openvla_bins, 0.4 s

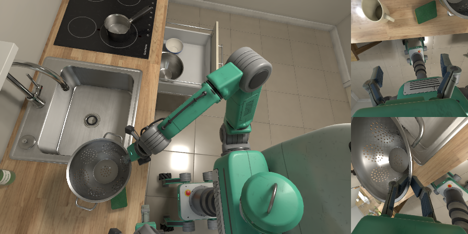R -179 162 777, -55 44 71, 74 -14 66, 4. L -92 349 620, -15 35 93, -5 -94 34, 116. Base. Camera 1887, 15 -35 -93

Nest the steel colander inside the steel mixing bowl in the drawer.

128 129 127 129 128 128 0 128 129 128 128 128 128 255 118 98 99
